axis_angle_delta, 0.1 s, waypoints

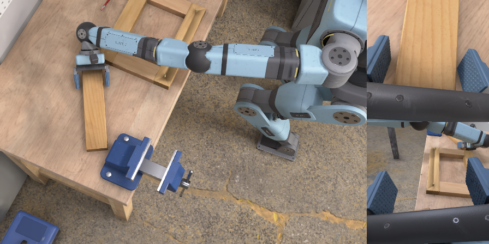R 517 -79 311, -6 99 -8, 96 8 26, 94. L 764 570 25, -42 73 -54, 87 50 0, 92. Camera 342 1084 1442, 5 -34 -94, -92 -39 9

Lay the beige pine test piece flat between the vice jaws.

right position: 0.0 0.0 0.0
left position: -0.1 0.1 -0.2; rotation: -0.70 -0.22 -0.68 0.1
